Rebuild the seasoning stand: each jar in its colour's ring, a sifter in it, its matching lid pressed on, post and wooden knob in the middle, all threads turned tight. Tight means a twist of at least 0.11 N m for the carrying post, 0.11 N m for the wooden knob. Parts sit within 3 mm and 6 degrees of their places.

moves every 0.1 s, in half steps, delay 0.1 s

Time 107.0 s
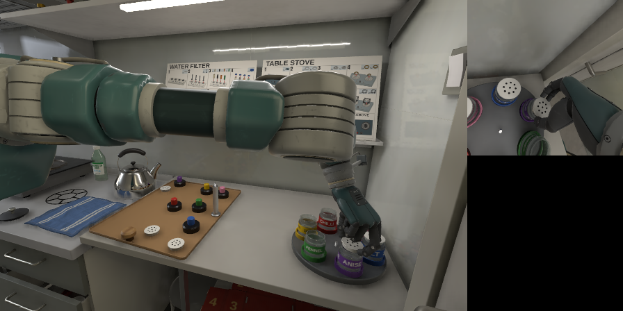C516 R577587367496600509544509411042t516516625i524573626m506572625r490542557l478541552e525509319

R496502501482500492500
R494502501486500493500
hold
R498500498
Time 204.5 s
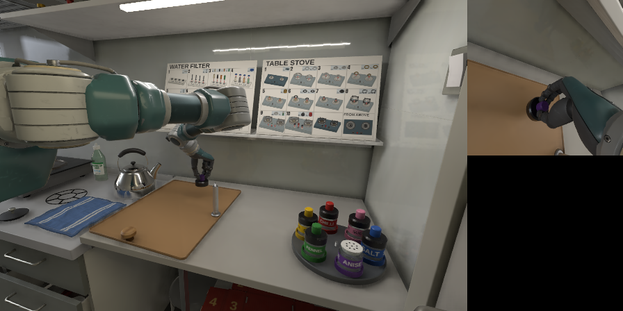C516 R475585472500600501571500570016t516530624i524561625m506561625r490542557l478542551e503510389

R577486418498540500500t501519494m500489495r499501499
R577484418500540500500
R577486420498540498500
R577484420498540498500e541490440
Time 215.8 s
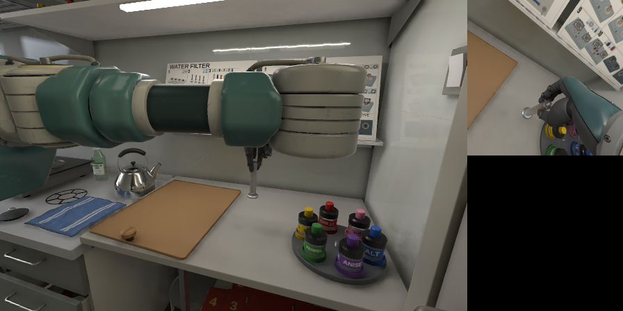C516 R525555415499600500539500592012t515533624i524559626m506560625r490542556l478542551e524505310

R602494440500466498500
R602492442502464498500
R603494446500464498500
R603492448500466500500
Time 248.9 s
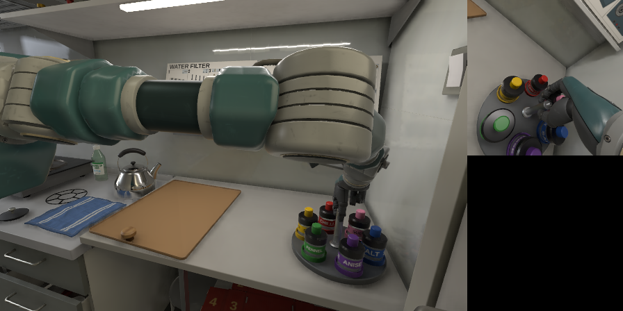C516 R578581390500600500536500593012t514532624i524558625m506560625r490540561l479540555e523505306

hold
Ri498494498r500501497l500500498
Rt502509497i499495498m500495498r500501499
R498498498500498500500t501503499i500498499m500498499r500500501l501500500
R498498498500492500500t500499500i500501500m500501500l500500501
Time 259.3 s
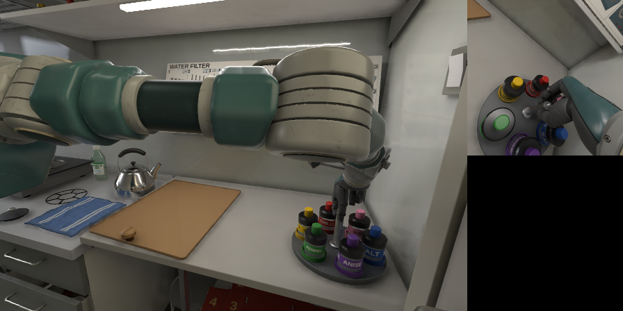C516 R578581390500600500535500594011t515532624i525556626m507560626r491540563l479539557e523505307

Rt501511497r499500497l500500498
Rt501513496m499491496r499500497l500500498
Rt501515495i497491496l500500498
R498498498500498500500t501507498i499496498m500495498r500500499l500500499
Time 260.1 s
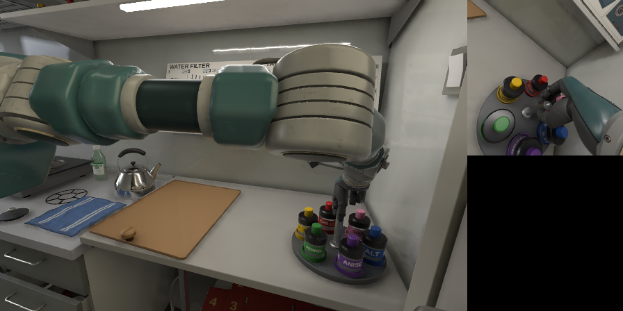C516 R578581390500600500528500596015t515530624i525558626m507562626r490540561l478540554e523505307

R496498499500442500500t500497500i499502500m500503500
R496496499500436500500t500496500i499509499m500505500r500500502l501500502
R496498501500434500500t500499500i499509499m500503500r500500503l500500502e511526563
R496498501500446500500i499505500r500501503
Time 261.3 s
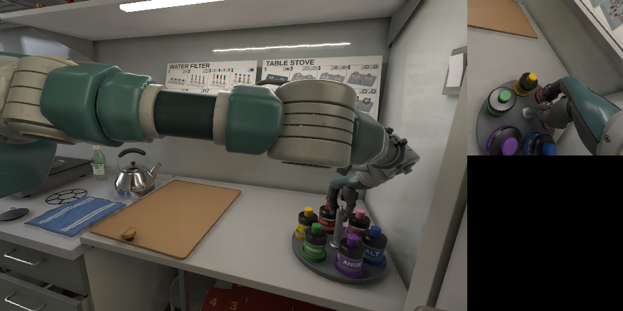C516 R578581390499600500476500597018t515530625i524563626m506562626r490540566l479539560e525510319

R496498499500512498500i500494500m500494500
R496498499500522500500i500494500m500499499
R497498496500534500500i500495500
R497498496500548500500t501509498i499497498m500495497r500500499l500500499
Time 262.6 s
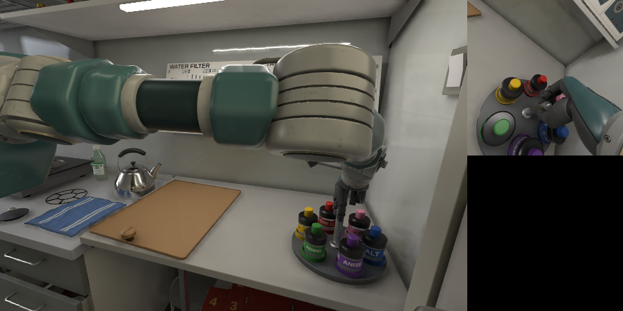C516 R578581390500600500538500593011t515531624i524556625m506559626r490540559l479540554e522504306

R497496496500496500500t499500500i500500501m500499500r500500501l500500501
R497498496500486500500t500499500i500501500m500501500
R495498497500470498500t500499500i500501499m500501500
R495498497500454500500t500498500i500501499m500502499
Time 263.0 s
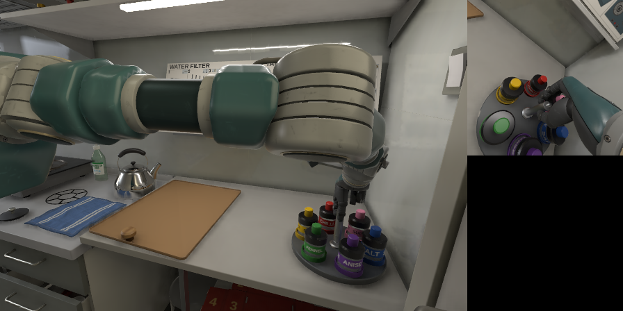C516 R578581390500600500532500595015t515530624i524558626m507561626r490540560l479540554e523505307

R496498499500442500500t500497500i499501499m500502499
R496498501500436500500t500496500i499507499m500506499r500500502l500500502
R496498501500432500500t500498500i499508499m500506499
R496496501500446500500t500501500i500506500m500503500r500500502
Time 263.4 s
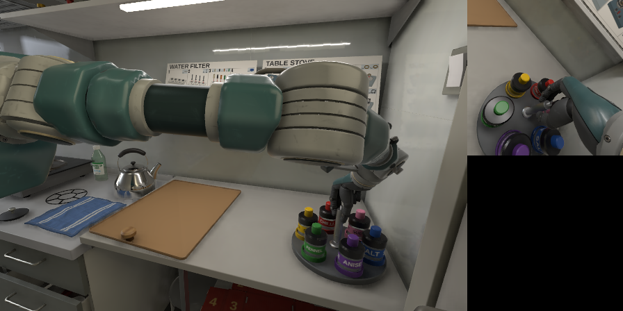C516 R578581389500600500493500600023t515526624i524564625m507565625r491540561l478540556e525509315

R496498499500472500500t500501500i500501500r500500502l500500502
R496496499500492500500
Rr500500502l500500502
R496498499r500500502
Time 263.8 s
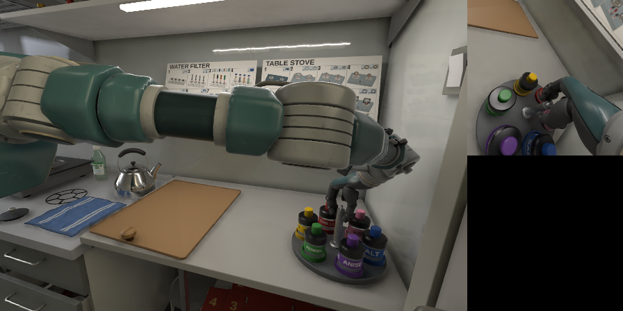C516 R578581390499600500474500597025t515527624i524567625m507567625r491540563l478540558e525511319

Rt500503500i500498500m500497500r500500503l501499502
R496500499500504500500t500505500i500496500m500495500
R496498499500508500500m500495500
R496498499500510500500t500499500i500496500m500495500
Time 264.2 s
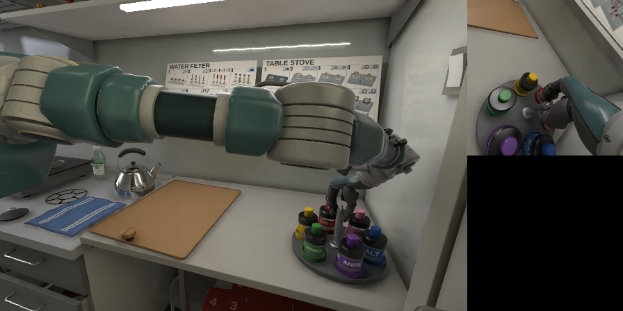C516 R578581390499600500476500597019t515529624i524564625m507563625r491540566l479539560e525511318

R496498499500512498500i500496500m500495500
R496498499500522498500i500496500m500495500
R497496496500534500500i500496500m500500499
R497498496500548500500i500496500m500501499
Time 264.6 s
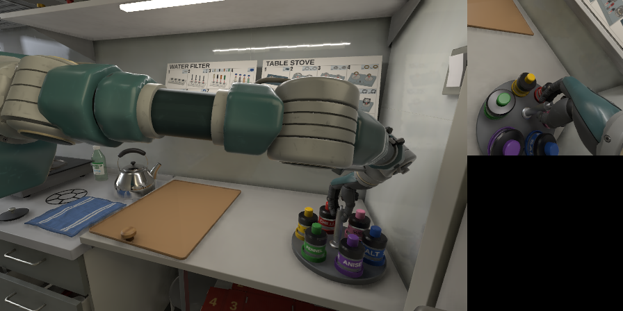C516 R578581390500600500484500599017t515528625i524560625m507559626r491540566l479539560e525509316

R497498496500558500500i500495500
R495498497500562498500t500504499i500499499m499498499
R498498498500558498500t501511497i499497498m499494498r499500498l500501498
R498498498502538500500t502517495i498494497m499491496r500500497l500500497
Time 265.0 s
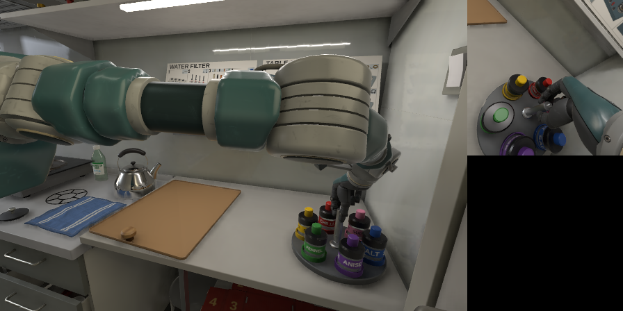C516 R578581390500600500521500598015t515529624i524557626m507561625r491540566l479539560e523506308

Rt502514496r500500497l501500497
R498496498500504500500t501513496r500500497l501500497
Rt501515495i498492497m500491496r500500497
Rm500490496r500500497l500500498
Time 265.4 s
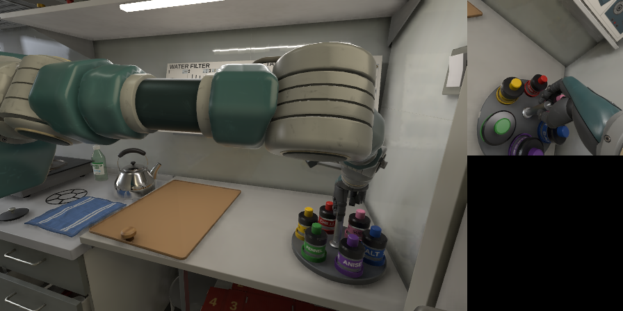C516 R578581390500600500538500593011t515532623i524557625m506560625r490540562l479539556e522504306

Rr500500497l500500498
R498496498500498500500t500508498i499496499m500495498r500500499l500500499
R498496498500496500500t500500499i501500500m499500500r500500502l500500501
R498496498500486500500t500499500i500501500m500501500r500500502
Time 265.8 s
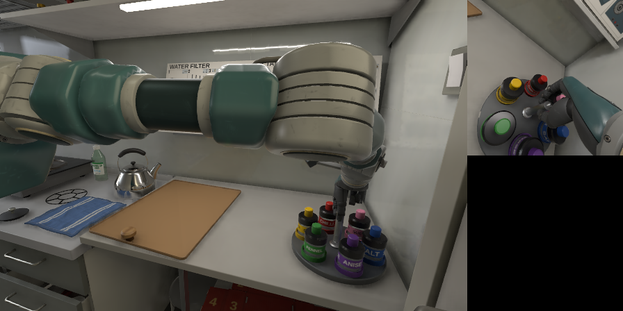C516 R578581390500600500537500593012t516532624i524557625m506560625r491540560l479539554e523504306

R498498498500470500500t500499500i500502500m500502500
R498498498500454500500t500498500m500502499
R496498499502442500500t500497500i500502500m500503500
R496498501502436500500t500498500i499502499m500502500
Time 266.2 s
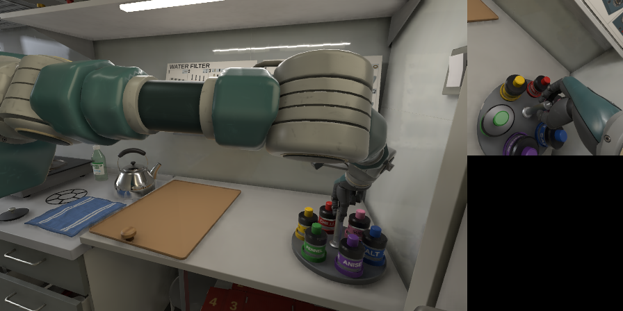C516 R578581390500600500515500599017t516530624i524560625m506563625r491540561l479539555e524507310

R496498501500434500500t500501500
R496498501500448500500t500501500i500502500m500501500r500500501l501500501
R496496499500472500500t500500501i500504501r500500502l500500502e506510538
Rm500501500
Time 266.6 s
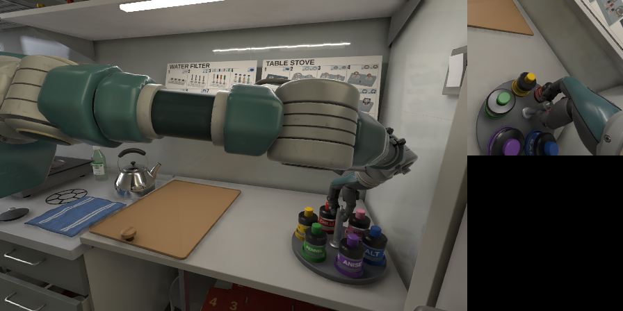C516 R578581390500600500478500598020t516529624i523562624m506565625r491540562l479539556e525511318

Ri500502500r500500502l500500502
R495500497500500500500
Rt500499500i500501500r499500502
Rl500500501
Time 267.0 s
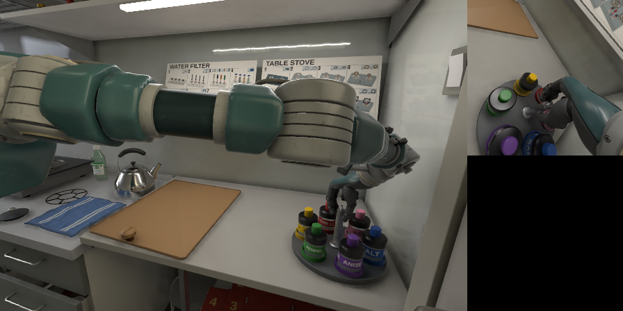C516 R578581390500600500474500597022t516528625i523565625m506566625r491540564l479539558e525510319

Rt499503500i500499500m501498500l500500501
R496498499500504500500t500505500i500496500m501495500l500500501
R496498499500508500500t500505500
R496498499500510498500t500500499i500496500m500495500
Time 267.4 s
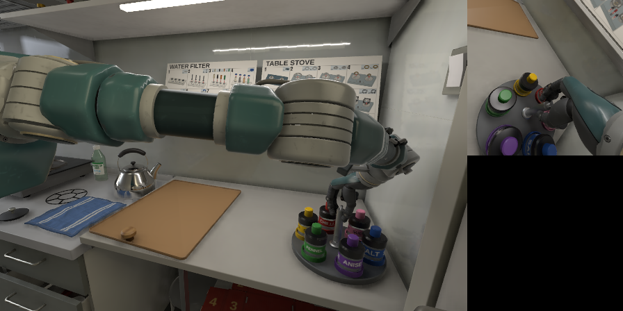C516 R578581390499600500475500597019t515530625i523564625m507564625r490540566l478539559e525510319

R496498499500512498500t500499499i500496500m500495500
R496498499500522500500i500496500m499500500
R497498496500534500500i500496500
R497498496500548500500i500496500
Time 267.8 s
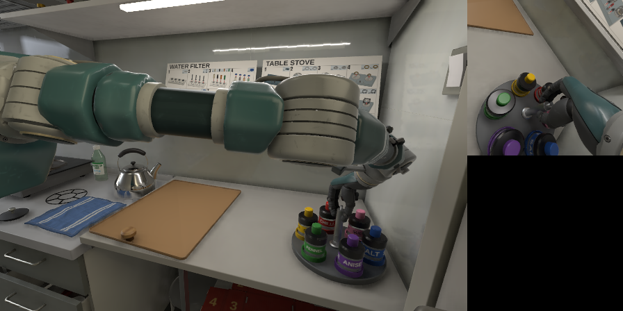C516 R578581390500600500488500599016t515528624i523558625m506560626r490540566l478539559e524508314

R497498496500556500500i501500500m500499500
R497498496500562500500t501506499i499498499m500496499l501500499
R498498498500560500500t501508498i499497498m500495498r500500497l501500497
R498498498500540500500
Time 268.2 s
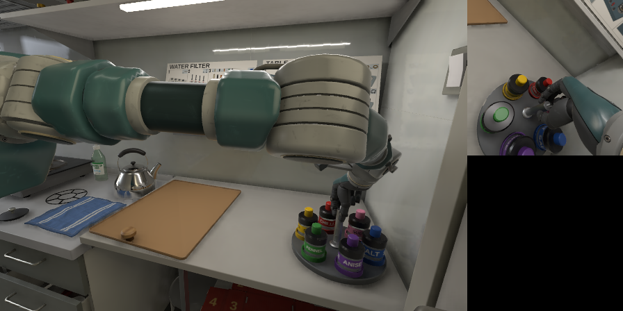C516 R578581390500600500526500597014t515531624i524558625m506561626r490540565l479539559e523505307

Rt501508498i499496498m500494497r500500497l501500497
Rt501509497i499495498m500493497r500500497l501501498
Rt501511497i499494498l501500498
Rt501513496i499493498m500492497r500500497l500500498
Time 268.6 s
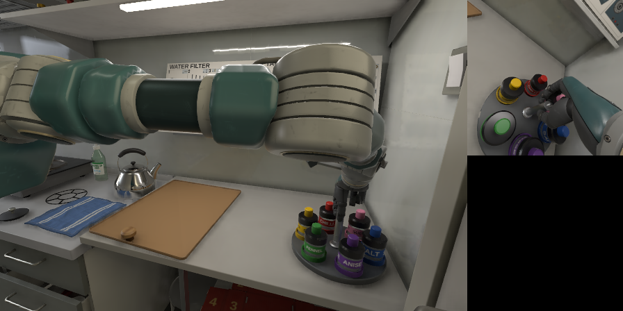C516 R578581390499600500538500593012t516532623i524557625m506560625r490540561l479540555e523504306

R496496499500498498500t500506498i499497499m500496498r500500499l500500499
R496496499500496498500t500499500i499500500m499500500r500500501l500500501
R498496498500486500500i500501500m500501500
R498496498500470500500t500498500i500502500m500501500
R498498498500454500500t500498500i500502500m500502500
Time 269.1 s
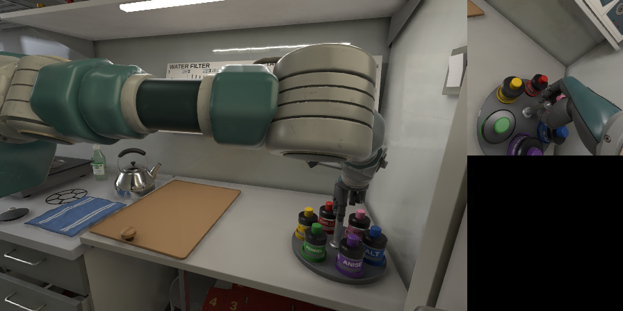C516 R578581390500600500532500595015t516530623i524559625m506562626r490539561l479540555e523505307

R496498499502444500500t500497500i500502499m500502499
R496498501502436502500t500499500m500502500
R494498501500432500500t500501500m500501500
R494498501500446500500
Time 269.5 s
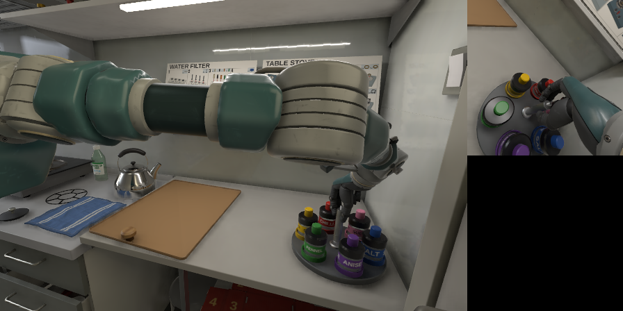C516 R578581389500600500498500600020t515528623i524562624m506564625r490539561l479540555e524508312

R496498499500472500500t500500501i500503501m500502500r500500502l500500502
Ri500504501
hold
Rr500500502l501500501
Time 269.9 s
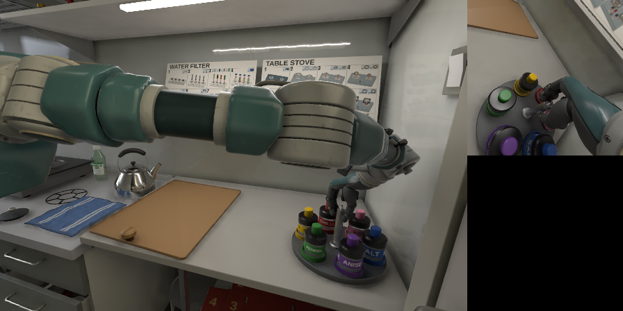C516 R578581390499600500474500597022t516528624i524564625m506566625r490539563l478539557e525511319

R496498499t499503500i500498500m500497500r500501503l501500503
R496498499500504498500t499505500i500495500m500495500
R496498499500508498500t500505500m500495500
R498498498500510500500t500499500i500495500m500495500
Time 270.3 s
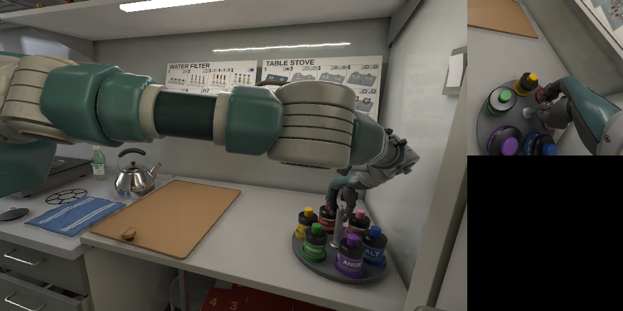C516 R578581390500600500476500597017t515530625i524562625m506562625r490540566l479539560e525510318

R496498499500512500500t500499500i500495500m500495500
R496498499500522500500i500495500m500500499
R495498497500534500500i499495500
R497498496500548500500t500503499i499498500m500499499
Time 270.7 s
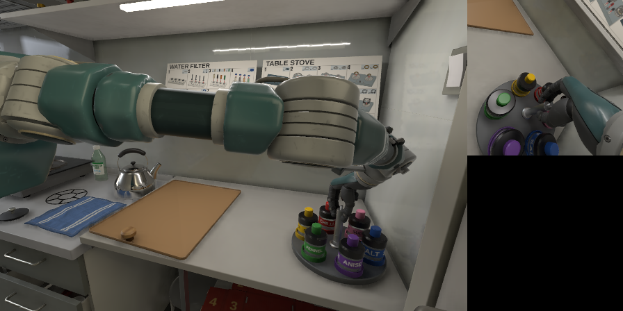C516 R578581390500600500485500599015t515528625i524557626m506560626r490540566l479539560e525509316

R497498496500556500500t501510498i499497499m500495499r500500499l500500499
R497498496500562498500t501514496i499495497m500492498r500500497l500500497
R500498498500560498500t502515496i498493497m500491497
R498496498502540500500t501513496m499490496r500500497l501500497
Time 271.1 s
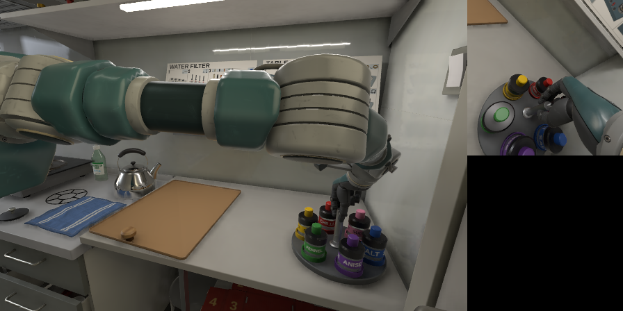C516 R578581390500600500521500598012t515532624i524556625m506561626r490540565l479540559e523505308

Rr500500497
Rt501515495i499492497m499489495r500500497l501500498
Rt501517495r500500497l500500498
Rt501517494i498491497m500488495r500500497l500500498
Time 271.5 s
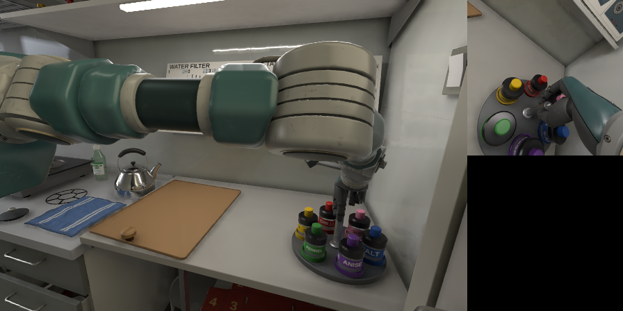C516 R578581390500600501538499593011t515532624i524556625m506560626r490540561l479540555e522504306

R498496498498498500500t501509498i499496499m500494498r500500499l500500499
R498496498498496500500t500499500i499500500m499500500r500500502l500500501
R498498498500486500500i500501500m499501500r500500502
R497498496500470500500t499499500i500502500m500502500
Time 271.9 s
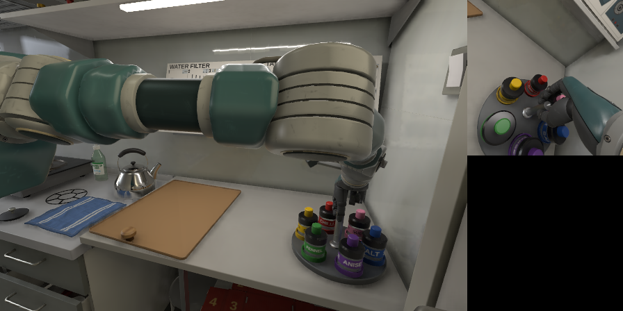C516 R578581390500600500537500593012t516531625i524556626m506561626r491540560l479540554e523504306

R497498496500454500500t500498500i500502500m500502500
R498498498500442500500t500497500i499502500m500502500
R496498501502436500500t500496500i500508499m500504499r500500502l500500502
R496498501502432500500t500498500i499508499
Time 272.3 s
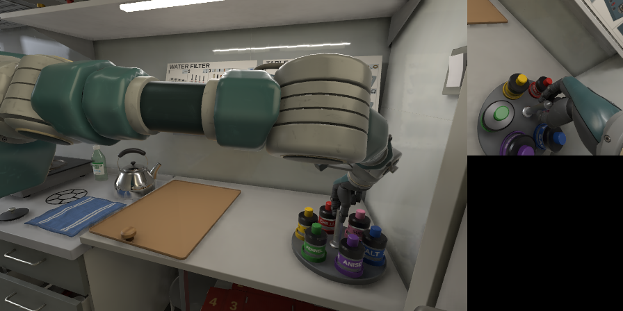C516 R578581389500600500510500600018t515529625i524561626m506564626r491540561l479540555e524506310

R494496501500446500500r500500502
R494496501500472500500i500501500r500500502l500500502
R496496499500492500500r500500502
Rl500500502
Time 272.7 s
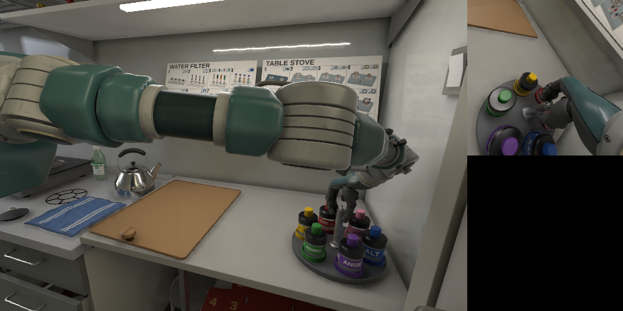C516 R578581390500600500474500597026t515527625i524568625m506567625r491540564l478540558e525511318

Ri500499500r499500502
Rt500503500i500498500m500498500
R496500499500504500500t500506500i500496500m500495500
R496498499500508500500i500496500
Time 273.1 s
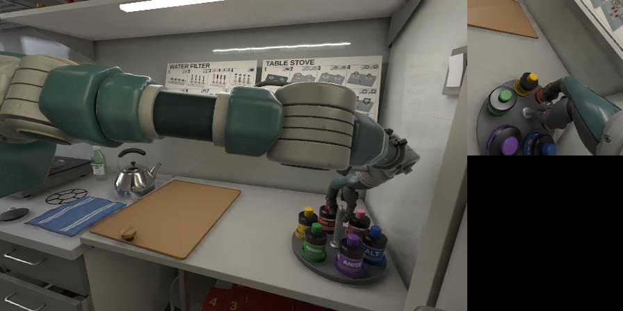C516 R578581390500600500474500597024t515527625i524566625m506567625r490540566l478540559e525511319

R497498496500510500500t500500499i500495500m500495500
R496498499500512500500t500499499i500495500m500495500
R496498499500522500500t500499500i500495500m500495500
R498496498500534500500t500499500i500495500m500501500
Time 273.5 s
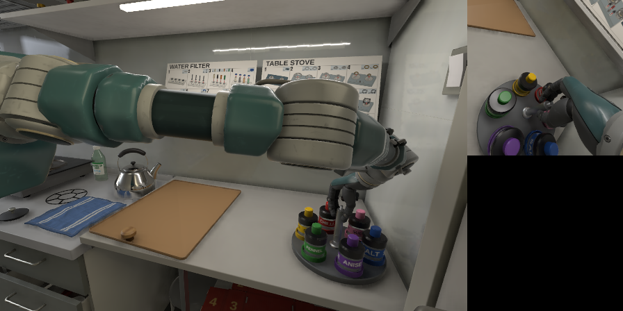C516 R578581390500600500480500598016t515529624i524560625m506561625r490540566l478540559e525510317

R497498496500548498500i500495500
R497498496500558498500
R497498496500562500500t501506499i499498499m500495499r500501499
R498498498500558500500t501512498i498496498m500492498r500500497l501500498
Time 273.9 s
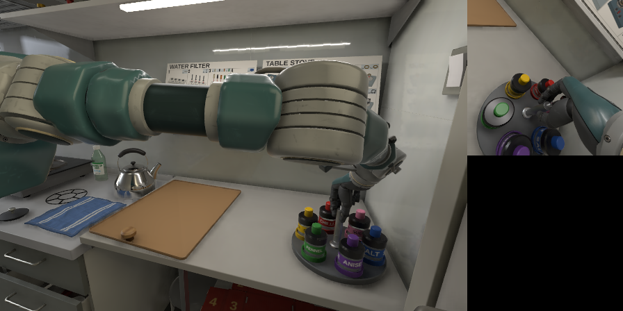C516 R578581390500600500511500599016t515528624i524556626m506562626r490540566l478540559e523506310

R498498498500538500500t501516495i498493496m500490496
Rt501517494i498491496m500489495r500500497l501500497
R500498498500504500500t501516495r500500497
Rr500500497l501500498
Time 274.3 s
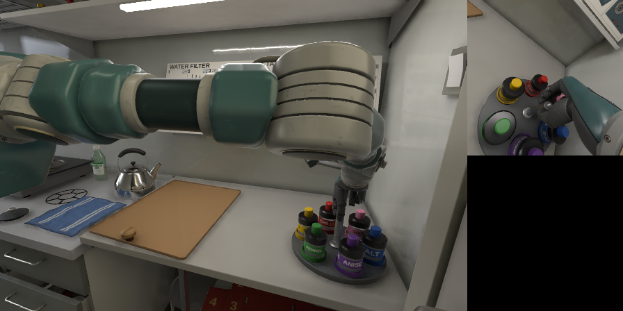C516 R578581390500600500537500593011t515532624i524556625m507560626r490540563l479540556e523504306

Ri498492497r500500497l500500498
Rl500500498
R497498496500498500500t501508498i499496499m499495498r500500499l500500499
R497496496500496500500t500499500i500499500m500499500r500500501l500500501
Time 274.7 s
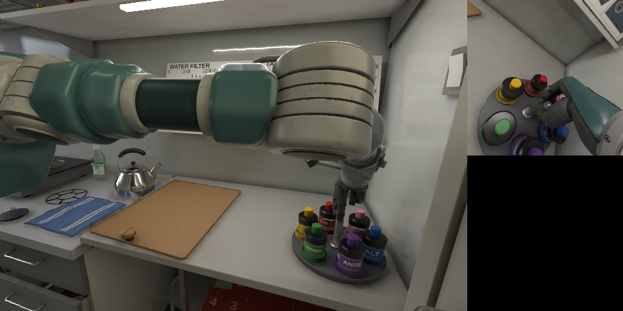C516 R578581390500600500538500593011t515532624i524556625m507560626r490540560l479540554e523504306

R497498496500486500500i500501500m500501500
R498498498500470500500t500498500i500501500m500501500
R498498498500454500500t500498500i500502499m500502499r500500501
R498498498500442500500t500497500i499502499m500502499
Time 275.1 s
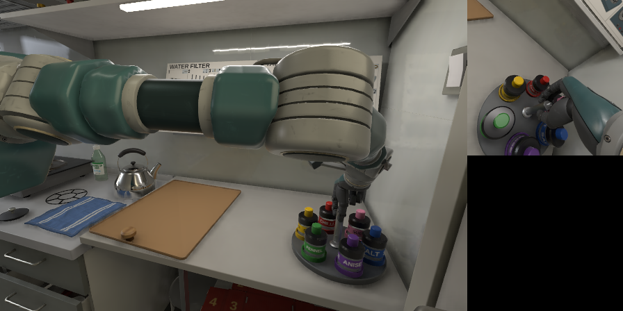C516 R578581390500600500525500597016t516530624i524559626m506562626r490540561l478540555e523505307

R496498499500436500500t500497500i500507499m500505499r500500502l501500502
R496496501502432500500t500499500i499507500m500504500r500500502l501499503
R494496501502446502500i499506500m500502500r500500502
R494496501500472502500i500502500r500500502l500500502
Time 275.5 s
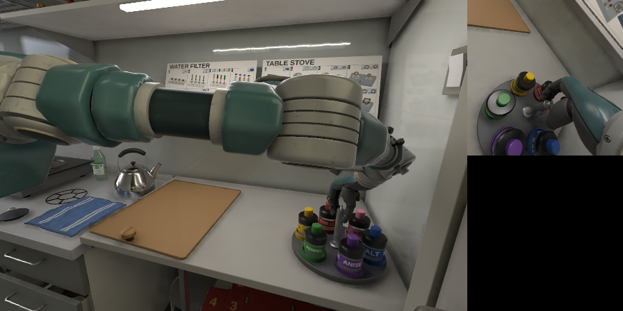C516 R578581390500600501478499597025t515528624i524567625m506567625r490539563l479539558e525511317

R496498499500492500500i500499500l500500502
Rr500501502
R495498497
hold
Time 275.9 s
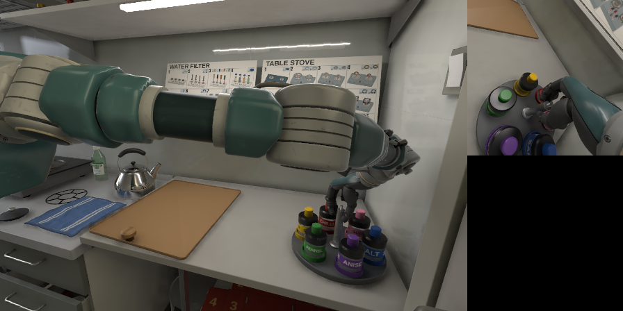C516 R578581390500600501474499597024t515528624i524566625m506567625r490540566l479539559e525511318

hold
R498498498500504500500t500501500i500499500m500498500
R498498498500508500500t500503500i500497500m500495500
R496498499500510500500
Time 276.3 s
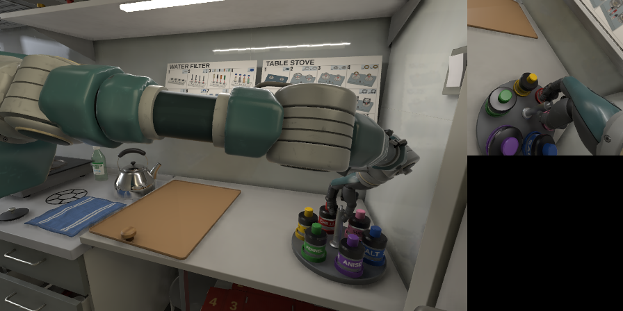C516 R578581390500600501476499597022t516528624i524566625m506566625r490540566l479539560e525511318

R496498499500512498500t499503500i500496500m500495500
R496498499500522500500t499498500i500497500m500495500
R498498498500534500500i500496500m500495500
R498498498500548500500i500496500m500501500
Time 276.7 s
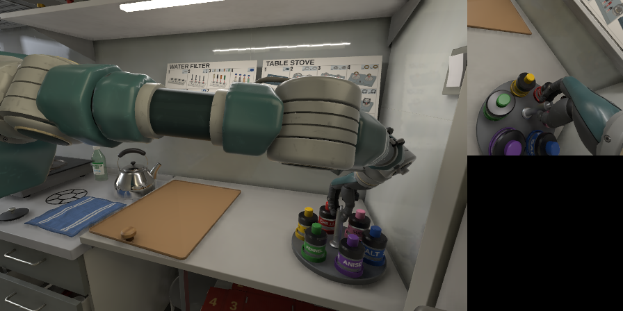C516 R578581390500600500491499600017t515528624i524561625m507560626r490540566l479539560e524509314

R497498496498556498500i500496500
R495498497500562500500i500496500m500501499
R495498497500560500500t501503500i500499500m500497499
R498498498500540500500t501510498i499497499m499493498r500500498l500500498
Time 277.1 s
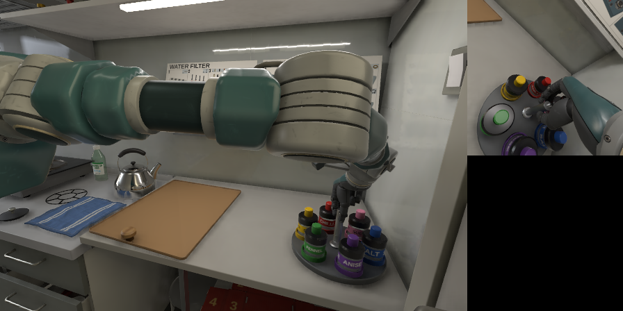C516 R578581390500600500531500595017t515528624i524558626m507562626r490540566l479539560e523504307

Rt502516495i498494497m499490496r500500497l501500497
R498498498t501516495i498493497m499489496r500500497
Rt501516495i499492497r500500497l501501497
Rm500490496r500500497
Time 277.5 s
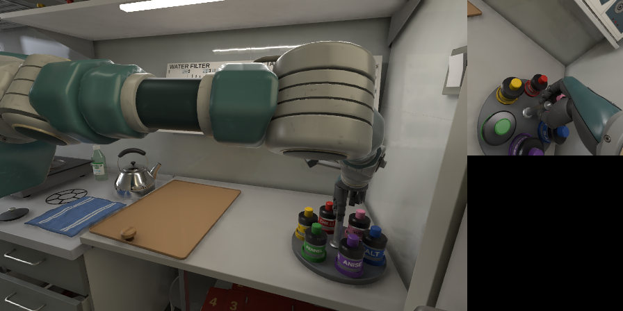C516 R578581390500600500538500593012t516532623i523557625m506560625r490540563l479539557e523504306

R498496498500498500500t500508498i499496499m500495498r500500499l500500499
R498496498500496500500t500499500i499500500m500500499r500500502l500499501
R498498498500486500500i499501500m500501500r500500502
R498498498502472500500t500498500i500502500m500501500l500500502
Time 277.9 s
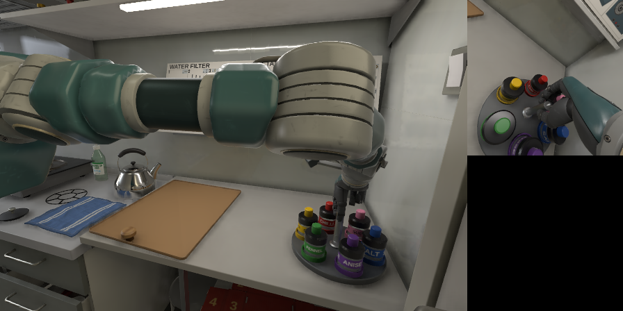C516 R578581390500600500534500594014t516531624i523558625m506562626r490540563l479539556e523504306

R498498498502454500500t500498500i500502500m500502500l500500501
R496498499500442500500t500497500i500502500m500503500
R496498499500436500500t500499500
R494498501500434500500t500501500i499501499
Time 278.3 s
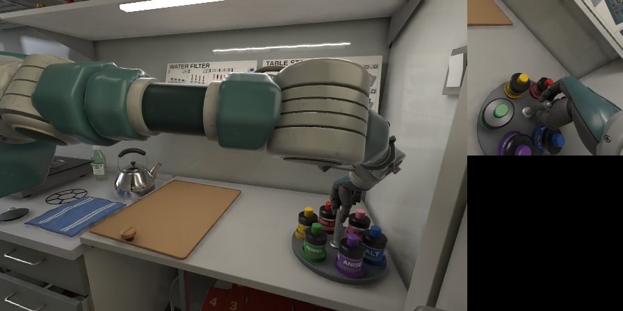C516 R578581389500600500498500600020t516528624i524561625m506564626r490540563l479539557e524508312

R496498501500446500500
R494498499500470500500t499500500i500504500m500502500r500500501l500500501
Rr500500502
hold
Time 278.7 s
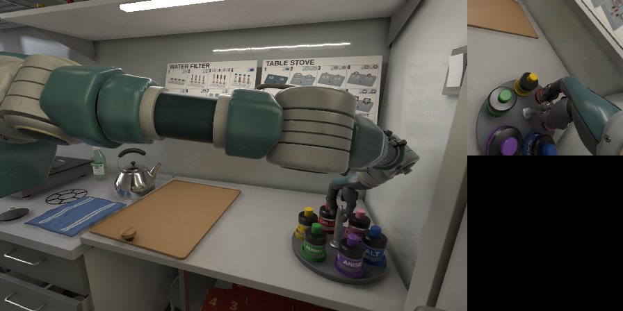C516 R578581390500600500474500596022t515528624i523565625m506566626r490540564l478539558e525512318

hold
R498498498500504500500t500501501i501498501m500496500r500500502l500500502
R498498498500508500500t500504501i500496501m500494500
R498498498500510500500i500495500m500494499
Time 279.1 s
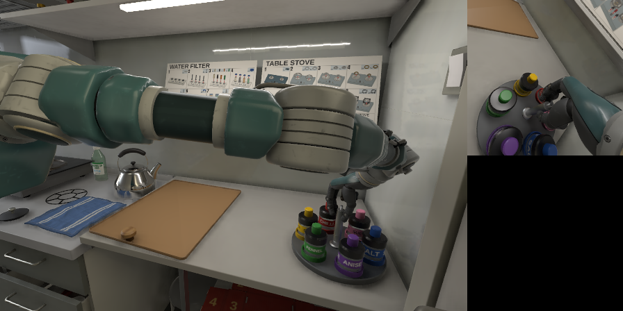C516 R578581390499600500475500597021t515529624i524564626m506564626r490540566l478539559e525512318

R498498498500512498500t500500499i500493500m500494500
R496498499500522498500t500499499i500493499m500499499
R498498498500536500500i500493499
R497498496500548500500t500505499i500498499m500497499
